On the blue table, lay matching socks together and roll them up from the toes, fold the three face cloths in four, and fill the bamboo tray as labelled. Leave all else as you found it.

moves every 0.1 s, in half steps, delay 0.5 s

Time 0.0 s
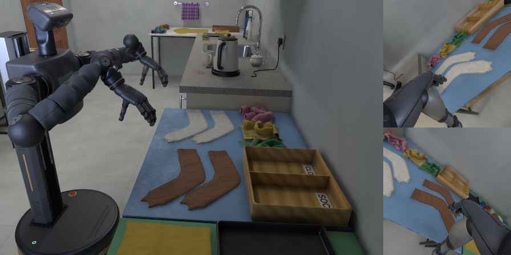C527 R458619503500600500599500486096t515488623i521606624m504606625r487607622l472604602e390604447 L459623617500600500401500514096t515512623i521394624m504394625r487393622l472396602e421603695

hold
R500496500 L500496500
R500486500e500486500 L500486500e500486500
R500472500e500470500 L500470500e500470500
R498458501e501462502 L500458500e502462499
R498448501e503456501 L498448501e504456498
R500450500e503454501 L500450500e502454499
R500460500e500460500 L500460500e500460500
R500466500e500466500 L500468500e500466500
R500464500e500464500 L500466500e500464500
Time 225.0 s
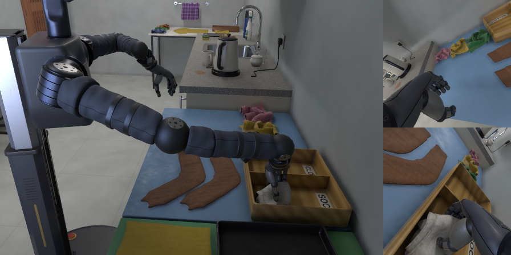C527 R575662458517598491508507599059t515510624i521584625m504584625r487584622l472587609e492597426 L477621578500600500408500461040t515481625i521426625m504426626r488425622l473423609e415577639

R500500500500500500500
hold
hold
hold
hold
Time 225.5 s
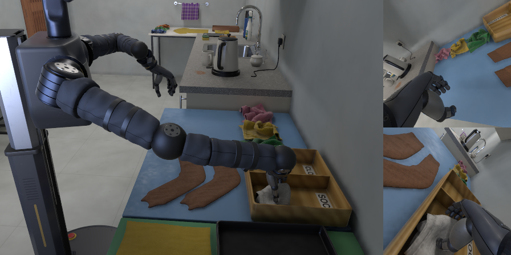C527 R575661458518598503508495600062t515508624i521585625m504585625r487586622l472588609e491599425 L477621578500600500408500461040t515481625i521426625m504426626r488425622l473423609e415577639

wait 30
Rt499500500
hold
hold
hold
Rt501500500
hold
R500498500
R501492502
R501482502
R499470503
R498464501503500501500t500502500i500499500r500496500l500496500
R498462501t500501500m500499500r500499500l500499500
R497462504500502500500e500480478
R495462503500504500500
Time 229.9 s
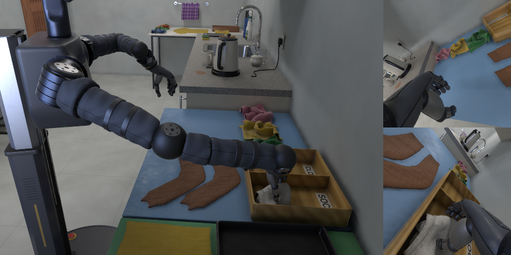C527 R575660458518598503508495600062t515508624i521585625m504585625r487586622l472588609e491598424 L477621578500600500408500461040t515481625i521426625m504426626r488425622l473423609e415577639

R493462504500504500500
R491464505500504500500
R488464504500504500500
R487464505501504502500
R486466503501504502500
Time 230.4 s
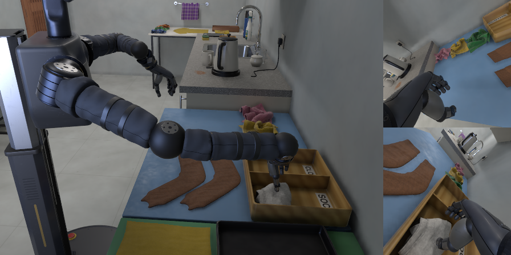C527 R574648459518598504510494599061t515509624i521585625m504585625r487585622l472587609e490594418 L477621578500600500408500461040t515481625i521426625m504426626r488425622l473423609e415577639

R488472504500504500500
R492480502
R494490501
R498498501
hold
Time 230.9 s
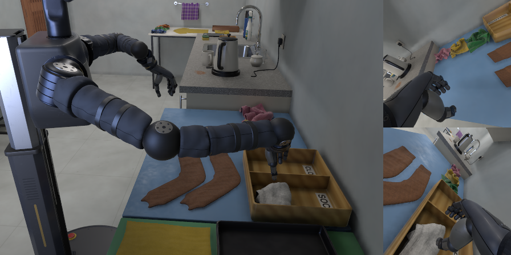C527 R571639460518598503514494599061t515509624i521585625m504585625r487585622l472587609e488591411 L477621578500600500408500461040t515481625i521426625m504426626r488425622l473423609e415577639

hold
R492498497501508502500t500504500i500496500m500496500r500496500l500496500 L514504488500502500500t500504500i500496500m500495500r500495500l500495500
R484496495501516502500t500505500i500497500m500499500 L534508474500504500500t500505500i500495500
R478498491499524503500t500503500i500497500m500497500r500497500l500498500 L552514460500506500500
R470498490500530504500t500505500i500497500l500499500 L564518449500508500500
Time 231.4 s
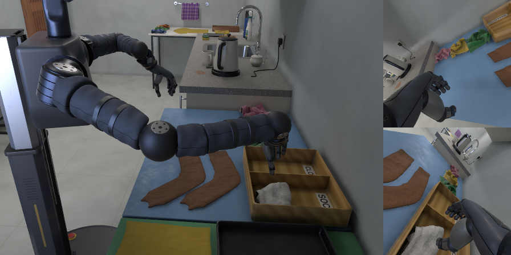C527 R570637461518598503514494599061t515509624i521585625m504585625r487585622l472587609e487591409 L477621578500600500408500461040t515481625i521426625m504426626r488425622l473423609e415577639

R467496492501534506500t500511499i500494500m500496500 L569520447500508500500
R467496492501534506500t500502500i500498500m500499500 L568520448499508498500
R468496494500534504500t500497500i500501500 L563520452499508498500e560510460
R466498495500534504500 L560520454499508498500
R466498495503534505500e476482470 L556518456501508497500
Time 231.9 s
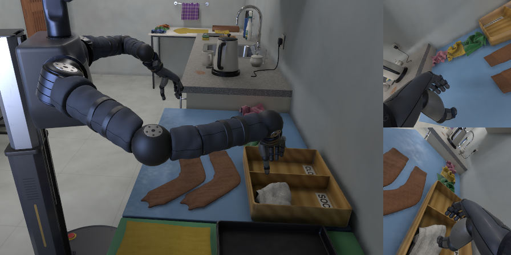C527 R564636459515599500534495594051t515514624i521580625m504581625r487581622l472583609e482590401 L490625569499600500406499466050t515486625i521421625m504421626r488421622l472419609e428581634

R468500494503534505500 L553520455500508500500
R470498493501534506500 L549520459500508500500
R469500496501534506500t500501500i500499500r500499500 L543520462499510498500
R468500498500534504500m500499500 L537520467499508498500
R468500498502534504500 L533518472499506498500
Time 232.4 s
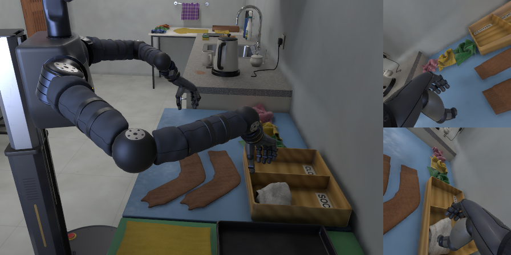C527 R556636457510599496560496580051t515514624i521580625m504580625r487581622l472582609e474587391 L505630557500600500404500472050t515486625i521421625m504421626r488420622l472419609e445584623

R468500498504534503500 L529518474497506499500e518506477
R468502498504534503500 L527518473497506499500e515504481
R466504499503534501500 L526516476
R467506501503534501500 L525514478499504498500
R467506501503536501500 L524514477497504499500
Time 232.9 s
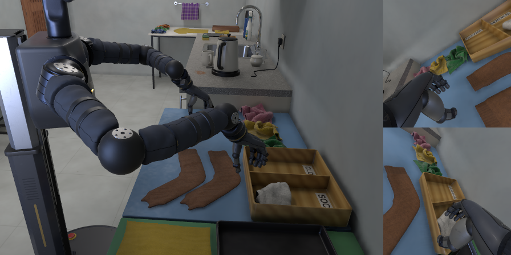C527 R546636456505600495584499554050t515515624i521579625m504580625r487580622l472582609e469585387 L518636546500600500402500480050t515486625i521421625m504421626r488420622l472419609e454588614

R466508499504536500500 L522516477497504499500
R466510499504534500500 L521516480497504499500
R469510500504534500500 L520516481497504499500
R468512503505534502500 L520514481497504499500
R468514503504534503500 L518516482497506499500
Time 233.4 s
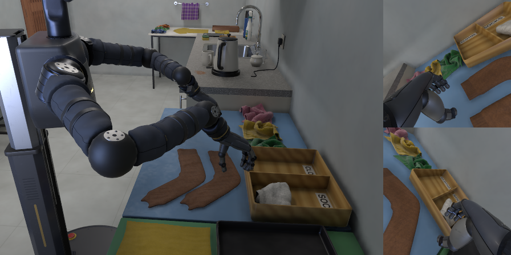C527 R537637456503600497597498524050t515515624i521579625m504580625r487580622l472582609e466585384 L525640539500600498401500485050t515486625i521421625m504421626r488420622l472419609e458590607

R469516500503534501500 L516518483
R469518500503534501500 L516520483499504498500
R470520502503534501500 L514520484497506499500
R470522502503534501500e514512513 L515522486
R472524503503534501500 L513524486497504499500
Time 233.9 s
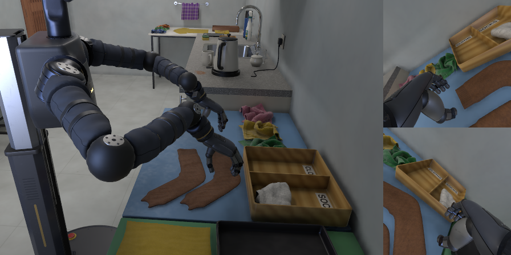C527 R529640456502600500600498495050t515515624i521579625m504580625r487580622l472582609e465588385 L530644535500600496401500489050t515486625i521421625m504421626r488420622l472419609e461592602

R475524504504532500500 L511528486e504508487
R472528503504530500500 L512530487499504498500
R475534504503530501500 L511534486499504498500
R478558505502526499500 L507548487
R479580508502520499500 L506558490
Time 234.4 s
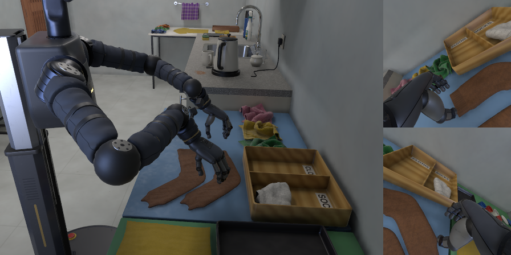C527 R521646456503600503593499463050t515515624i521579625m504580625r487580622l472582609e468592388 L534650530500600494400500493050t515486625i521421625m504421626r488420622l472419609e462596598

R484576508502516499500 L504554491
R489556505502512499500 L504540494
R494530501 L501520497
R496510502
hold
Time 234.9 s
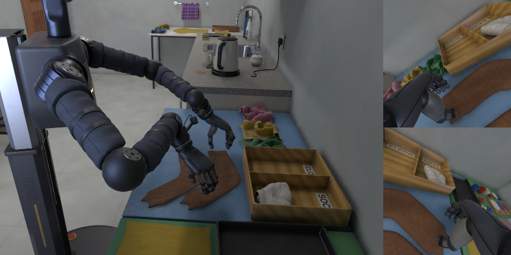C527 R514659458504600505581500441050t515515624i521579625m504580625r487580622l472582609e469602393 L536662527501600493400500495050t515486625i521421625m504421626r488420622l472419609e463601593

hold
hold
hold
R500500500 L500500500
R500502500 L500502500
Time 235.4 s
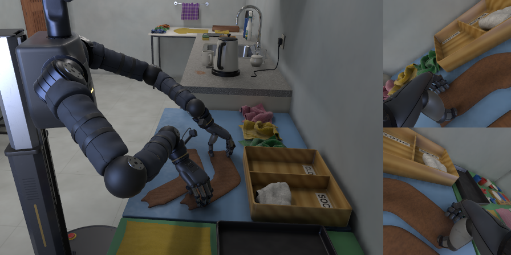C527 R513667458505600506577500437050t515515624i521579625m504580625r487580622l472582609e469606395 L537667526501600493400501495050t515486625i521421625m504421626r488420622l472419609e462604591

R500504500
R500504500 L500502500
R500504500 L500502500
L500504500
hold
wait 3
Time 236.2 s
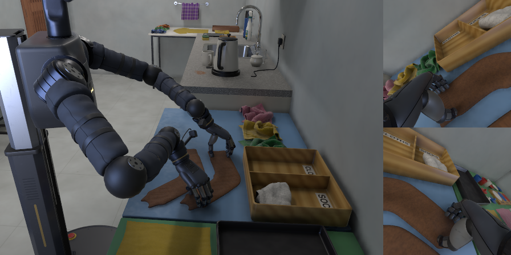C527 R513668458505600506577500437050t515515624i521579625m504580625r487580622l472582609e469606395 L537668526501600493400501495050t515486625i521421625m504421626r488420622l472419609e462604591

R500502500 L500502500
R500504500t500505500i500495500m500495500r500495500l500496500 L500504500t500493500i500505500m500506500r500505500l500504500
R500506500
R498506501i500495500m500495500r500495500l500496500 Li500505500r500505500l500504500
Rt500504500i500495500m500495500r500495500l500496500 L500504500t500495500i500505500m500506500r500505500l500504500
Ri500495500r500495500l500496500 L500506500t500496500i500505500m500505500r500505500l500504500
R500506500t500504500i500495500m500496500r500495500l500496500 Lt500496500i500505500m500505500r500505500l500504500
Rt500504500i500495500m500496501r500495500l500496500 Lt500495500i500505500m500505500r500505500l500504500
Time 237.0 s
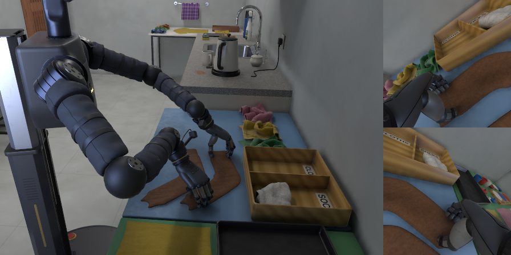C527 R513669458505600505577499437043t515518624i521575625m504576625r487577622l472579609e469607395 L537669526501600493400501495042t515481625i521424625m504425626r488424622l472422609e462605591

Rt500504500i500495500m500496501r500495500l500496500 Lt500495500i500505500m500505500r500505500l500505500
Rt500504500i500495500m500496501r500495500l500495500 Lt500495500i500505500m500505500r500505500l500505500
Rt500505500i500495500m500496500r500495500l500495500 Lt500495500i500505500m500505500r500505500l500505500
Ri500495500m500495500r500495500l500494500 Lt500495500i500505500m500505500r500505500l500505500
Rt499505500i500495500m500496500r500495500l500494500 Lt500495500i500505500m500505500r500505500l500505500
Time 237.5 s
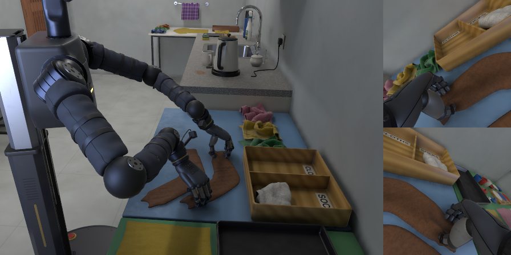C527 R513669458505600506577500437034t515521624i521569625m504571625r487570622l472574609e469607395 L537669526501600493400501495030t515476625i521431625m504431625r488430622l472427609e462605590

Rt499505500i500495500m500496501r500495500l501494500 Lt500494499i500505500m500505500r500505500l500506500
Rt499506500i500495500m500496501r500495500l501494500 Lt500494499i500505500m500505500r500505500l500506500
Rt500506500i500494500m500496501r500495500l500494500 Lt500494500i500505500m500505500r500505500l500506500
Rt500506500i500494500m500495500r500495500l500494500 Li500506500m500504500r500505500l500506500
R499504498t500506500i500494500m500495500r500494500l500494500 Lt500495500i500506500m500504500r500505500l500506500
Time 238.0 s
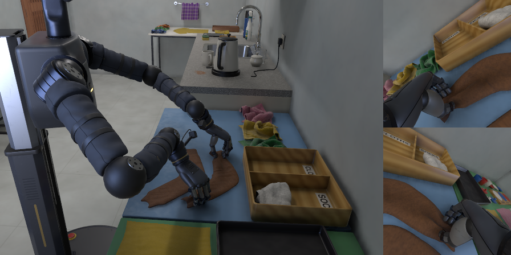C527 R513669459505600506577500437021t516526625i521561626m504563625r487562622l472565610e469607395 L537669526501600493400501495015t515470625i521439625m504440625r488439622l472435609e462605590

Rt500506499i500494499m500495500r500494500l500494500 Lt500494499i500507499m500505500r500506500l501506500
R500506500t500506499i500493498m500496500r500494500l500494500 Lt500493499i500507498m500505500r500506500l501506500
R500506500t500506499m500496500r500495500l500495500 Lt500497499i500507498m500506500l501505500
Rt500501500m500496501 Lt500493498i500504499m500501499
Rm500495500 Lt501485495i499508497m501503498
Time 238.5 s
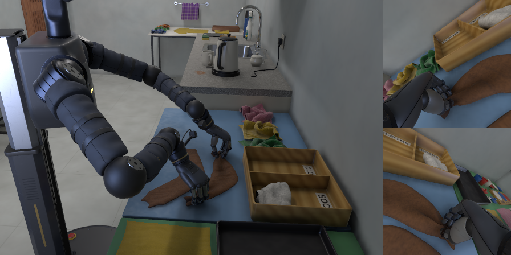C527 R513669458505600506577500437005t515534625i521553626m504555625r487554622l472556610e469607395 L537669526501600493400501495003t515464625i521445626m504446625r488447622l472444610e462605590

Rt500504499i500498500m500500499 Lt502478493i499510496m501504497
Rt500512497i499495499m500499499 Lt502477492i499511496
Rt501518494i499492497m500498498
Rt502521493i499490496m500496498
L500504500i498512495m500506497
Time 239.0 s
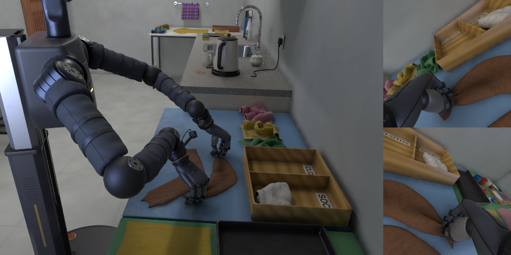C527 R513669458505600506577500437000t515535625i521550625m504549626r487547622l472550610e469607395 L537669526501600493400501495000t515464625i521449626m504449625r488453622l473451610e462605590

Rt502520493
hold
hold
R499498498 L501498502
R499488498 L501490502
R499478498498500501500 L498478501498500501500
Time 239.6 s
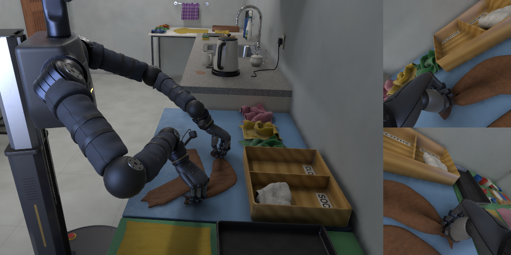C527 R513669459505600506577500437000t515537625i522550626m504550625r487547622l472549610e469607395 L537669526501600493400501495000t515463625i523449626m504449625r488453622l473451610e462605590

R496470500m501495498 L496468502m501505498
R493466499 L495466503
R491468500 L494470501
R488472499i498489496 L489472501501500502500
R487474500 L485472501
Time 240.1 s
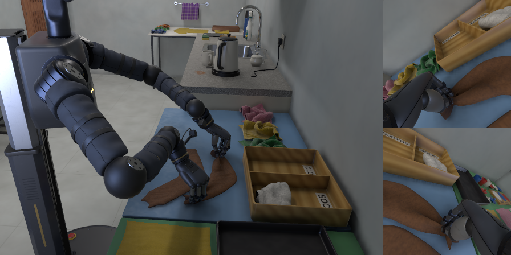C527 R512665458504600505577500437000t515538625i522550626m504550625r487547622l472549610e469606395 L536665526500600493400500495000t515461625i523449626m503450625r488453622l473451610e462604591

R480472501t502519493 L479472502
R474474502i497489496 L474476502
R471482501 L471482501e496488518
R470490502 L471488501
R470496502 L471496501
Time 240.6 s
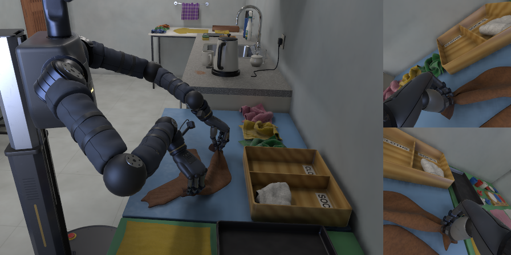C527 R509657458504600505577500437000t515538625i523550625m504550625r487547622l472549610e469603394 L533657526500600493400500495000t515461625i523449626m504450625r488453622l473451610e462601594

R470500502e500498500 L470500502
R470500502m500494497 L468500503
R470500502 L468500503
R467500501 L467502501
R466500504 L467500501
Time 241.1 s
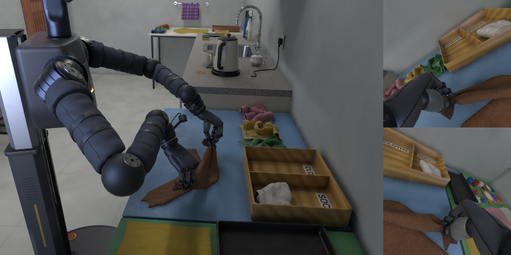C527 R502654458505600505577500437000t514539625i520550626m504551625r487547622l472549610e468603393 L527654527500600493400500495000t515461625i523449626m504450625r488453622l473451610e460599599

R472500503 L471500501
R480500501 L479500502
R488500499
hold
R500502500 L500500500
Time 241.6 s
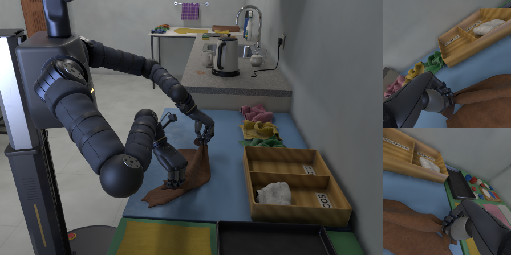C527 R493654459505600505577500437000t514539625i520551626m503550625r487547622l472549610e467604393 L518654527500600493400500495000t515461625i523449626m504450625r488453622l473451610e457600603

hold
hold
hold
hold
R496502500 L496504500
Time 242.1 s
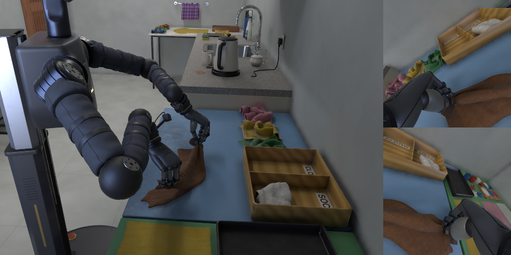C527 R491654459505600505577500437000t514539625i520551626m503550625r487547622l472549610e467605393 L515654527500600493400500495000t515461625i523449626m504450625r488453622l473451610e457601604

R489508501 L490508498
R482514500 L484514499
R480516501 L479518499
R480518501501500502500 L480520501499502498500
R481522503 L481520503e492506506
R483524502 L483524502500500500500
R486524503 L485524501
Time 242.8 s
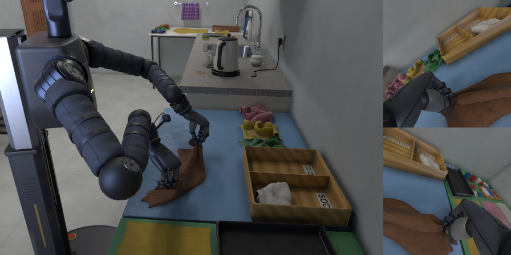C527 R489656459504600505577500437000t514539625i520551626m503550625r487547622l472549610e466606393 L513655527500600493400500495000t515461625i523449626m504450625r488453622l473451610e456602604

R487524502 L487526502
R489524501 L489524501
R492520502 L492520502
R496514500 L495514503
R497508499 L498508501
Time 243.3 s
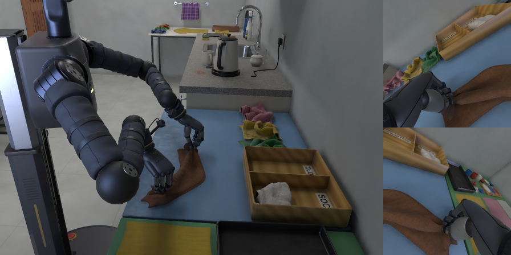C527 R484661460504600505577501437000t514539624i520551626m503550625r487547622l472549610e464610393 L508662527500600493400500496000t515461625i523449626m504450625r488453622l473451610e453605605

hold
hold
hold
Rt503518494i500489496m501496498r500501500 Lt501481493i497510496m500504498l499499500
Rt502506497i501500499m501505500r499509501l497508501 Lt501493496i498500499m500495499r499491501l499495500
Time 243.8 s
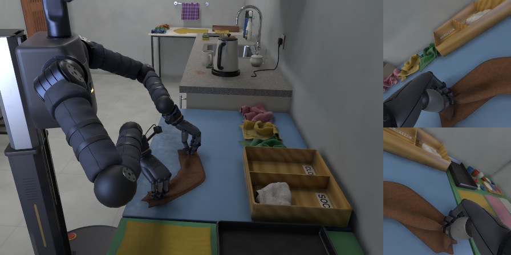C527 R482666460504600505577501437000t514539624i520551626m503550625r487547622l472549610e463612394 L506666528500600493400500496000t515461625i523449626m504450625r488453622l473451610e452607606

Rt501489500i501518502m500516501r499518501l497520501 Lt500511499i500482501m500484500r499478501l497481501
Rt500479500i500525500m500520500r500526500l500527500 Lt500521500i499477500m501480500r500475500l500476501
Rt501477500i499525500m500515499r500518499 Lt500524501i499480499m501484500r501483499l501477499
Rt500486500i499516498m500513499r501509499l503509499 Lt500514500i499488498m500487500r501490499
Rt500495500i500506498r501506499l502504499 Li500496499r500494499l501493499
Ri500501499 Lt500501500
Rt500501500 Lm500499500
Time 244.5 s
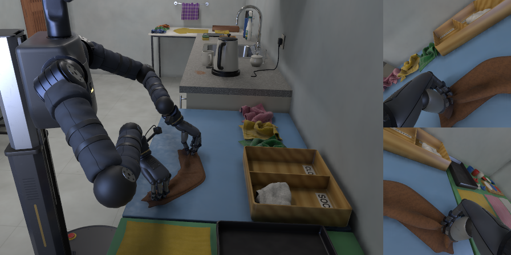C527 R482666460504600505577501437008t515535624i522556627m504560626r486559623l469562611e463612394 L506666528500600493400500496009t515464624i522440627m504440625r487439623l471440610e452608605

hold
L500498500
R500494500 L500494500
R500484500e507492501 L500486500
R502474499e509486500 L500474500
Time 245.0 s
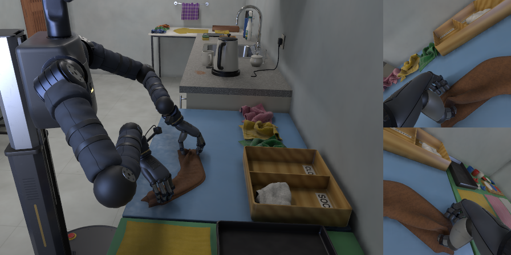C527 R482666460504600505577501437044t515517625i521576625m504577625r488577621l473578609e463612394 L506666528500600493400500496044t515483624i521424625m504424625r487423621l472421609e452608605

R505464497e507484496 L503462501
R511456495e509480495 L504452500
R509470495e510482497 L502452499
R504488498e504494500 L502470499
R500498500
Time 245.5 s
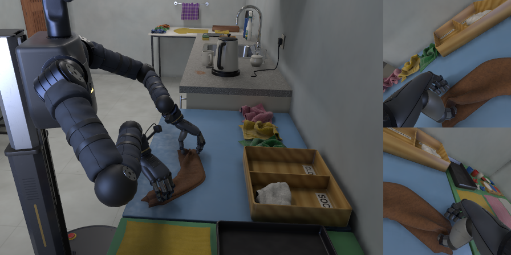C527 R482663460504600505577501437044t515517624i521576625m504577625r488577621l473579609e464610394 L506663528500600493400500496044t515483624i521424625m504424625r487423621l472421609e452606606

L500500500
hold
B499500498
B494500487
B485500468
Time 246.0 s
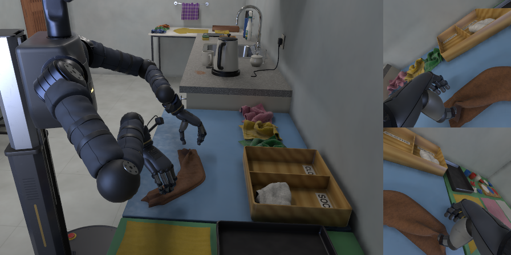C527 R484657459503600505577501437044t515517624i521576625m504577625r488577621l473579609e465607393 L507654528500600493400500496044t515483624i521424625m504424625r487423621l472421609e454602607

R496500497 B477501452
L495496494 B474501444
R495498496499502498500 B475501448
B481501460
L503502505 B490500478
R505502504
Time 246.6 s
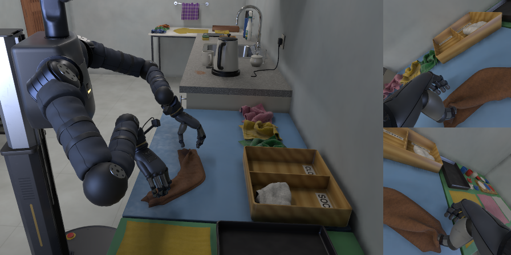C527 R475657451504600505572501430044t515517624i521576625m504577625r488577621l473579609e451607386 L504655517500600492400500504044t515483624i521424625m504424625r487423621l472421609e457602600

R505502504501498502500 L505502504
hold
R499498498500500500500
hold
hold
